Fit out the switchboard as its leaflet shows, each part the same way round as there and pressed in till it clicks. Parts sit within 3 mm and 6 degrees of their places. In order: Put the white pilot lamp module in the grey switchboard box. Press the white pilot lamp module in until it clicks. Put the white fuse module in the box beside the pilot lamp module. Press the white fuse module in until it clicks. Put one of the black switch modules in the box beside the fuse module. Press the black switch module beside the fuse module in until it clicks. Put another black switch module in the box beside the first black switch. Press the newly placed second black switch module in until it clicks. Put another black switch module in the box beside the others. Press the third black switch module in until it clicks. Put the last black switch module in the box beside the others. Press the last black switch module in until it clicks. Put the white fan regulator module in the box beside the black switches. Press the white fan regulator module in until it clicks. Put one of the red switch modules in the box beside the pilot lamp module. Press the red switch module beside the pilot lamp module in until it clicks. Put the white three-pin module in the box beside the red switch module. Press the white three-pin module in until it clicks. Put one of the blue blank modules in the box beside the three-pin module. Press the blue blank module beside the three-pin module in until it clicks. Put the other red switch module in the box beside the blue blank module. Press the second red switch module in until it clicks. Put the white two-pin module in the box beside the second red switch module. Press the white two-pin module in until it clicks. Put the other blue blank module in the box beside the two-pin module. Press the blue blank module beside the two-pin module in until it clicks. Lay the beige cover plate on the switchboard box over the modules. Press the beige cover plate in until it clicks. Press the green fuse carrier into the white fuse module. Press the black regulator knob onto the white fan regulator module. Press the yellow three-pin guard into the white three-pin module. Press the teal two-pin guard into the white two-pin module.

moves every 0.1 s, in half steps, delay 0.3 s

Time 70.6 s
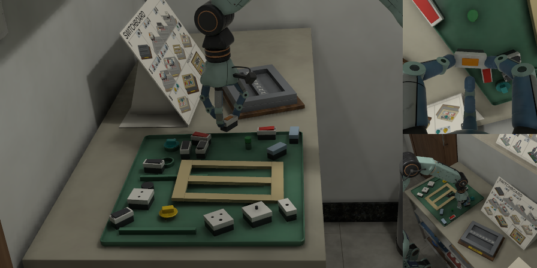C527 R497674624500600500407500464041t500468646i526518646m482510643e559560593

R545498622501550498500
R543502615501548498500
R541502608501546498500
R532508582501534498500
R520512553503522500500
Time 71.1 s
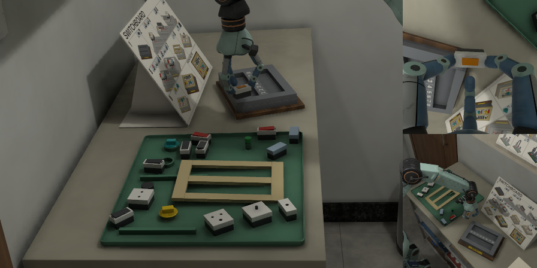C527 R508668655500600499400500508041t500468646i527518646m482510643e564560605

R510508525503512500500i492487496
R502502507
hold
hold
R497510503496496499500
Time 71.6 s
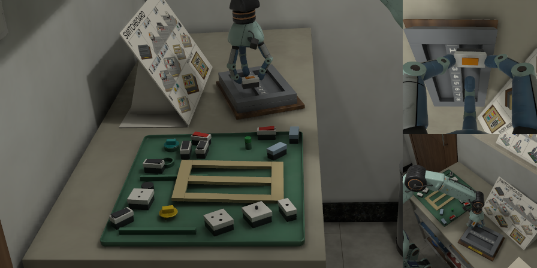C527 R515670671501600500405501532041t500468646i527518646m482510643e566565615

R495520506492494501500
R496524505494494500500
R499522502497498500500
R500520500
R500520500
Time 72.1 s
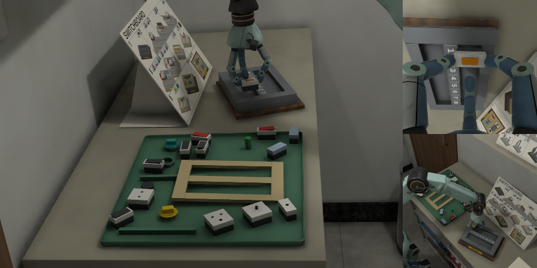C527 R514672672501600496404502529041t500467647i527517646m482510643e564567617

R500516500i493487496
R500512500
R500510500
R500510500t500507498i494493498
Rt500503499i498497499
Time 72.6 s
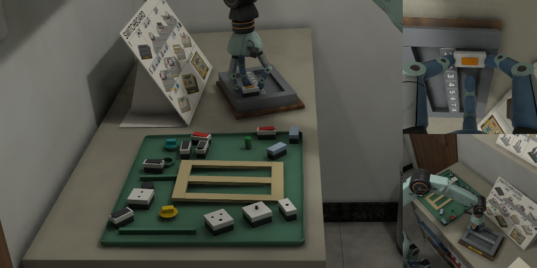C527 R514677672501600496404502528041t500467647i527517646m482510643e563570619

Rt500499500i501500500m499501500
Rt500497500i503501500m497502500
Rt500495500i504502500m495503500
Rt500490500i509504500m486508502
Rt500492500m486508503
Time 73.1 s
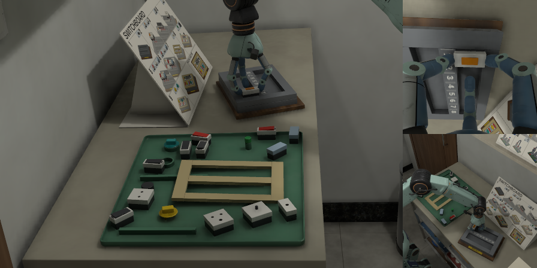C527 R514678672501600496404502528043t500466647i528518646m482511643e563571619

Rt500496500i505502500m488507503
Rm493504502
Rt500501500m496502501
R500496500m500500501
R500484497502500501500t500504499i495497499m505497499
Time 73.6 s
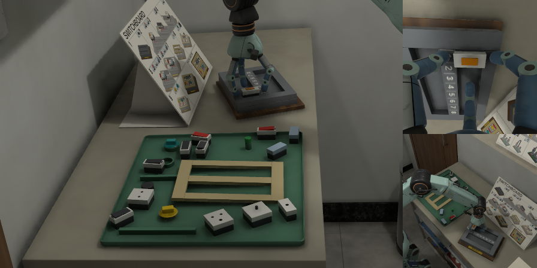C527 R514679672501600496404502528067t500457647i537521646m467519646e563571619

R500470494504502501500t500505500i496498500m504498500
R502468491506504500500t500512500i490494500m511494500
R501476490507504501500t500511501i491494501m510494501
R500488494t500512500i491494500m510494500
Rt500512500i490494500m509494500
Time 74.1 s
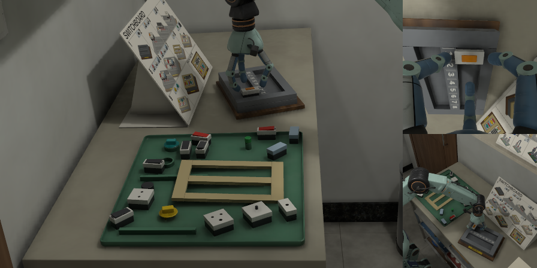C527 R514674671500600498404501530060t500461646i533519646m468518646e564568617

R500500500t500506500i491495500m505497500
Rt500505500i496498500m504498500
Rt500501500m501499500
R500506500t500505498i496498498m506497497
R500516500t500501499i499499499m502499499
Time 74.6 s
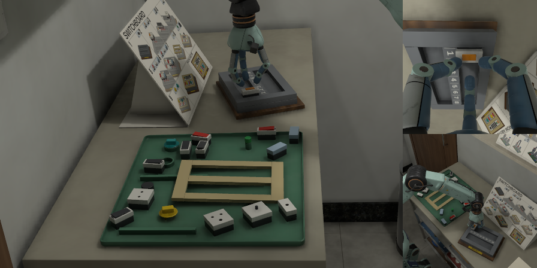C527 R514672670500600500405500531029t500477647i520511647m481511647e565565615

R500520500t500502499i497498499m504498498
R500520500m501500500
R500520500i499500500
R500522500t500499501i501501501m499501501
R500526500
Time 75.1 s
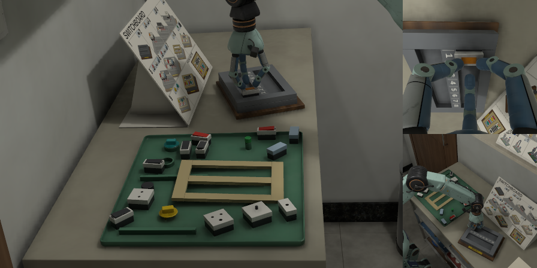C527 R514675670500600500405500531022t500480646i517510645m485509645e564566616

R500528500
R500524500
hold
hold
R500496500t500498501i501499501m501499499
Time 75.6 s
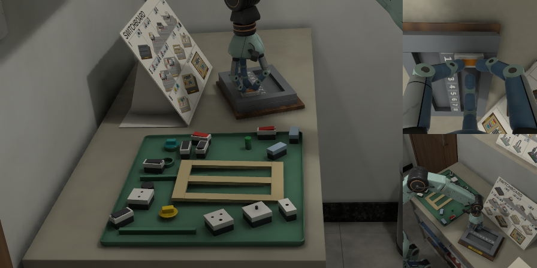C527 R514677670500600500405500531020t500482644i515510645m485509646e563568616

R500470494500504500500t500500501i499498500m503498498
R504450459502514501500t500495501i503501501m497501500
R512448417502526501500t500486501i512507501m487507501
R514462393500534500500t500479501i519511502m480512502
R514482382498538499500t500482501i517510501m482510501
R515494377498540499500t500490500
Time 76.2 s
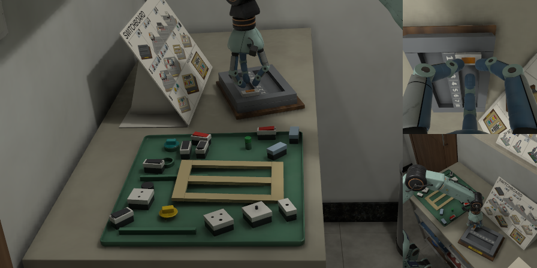C527 R514672666500600500406500535020t500481646i516509645m486508645e566563612

R516496376498540499500m495503500
R518498374498540499500
R516500376498540499500
R515500377498540499500
R515500377498538499500
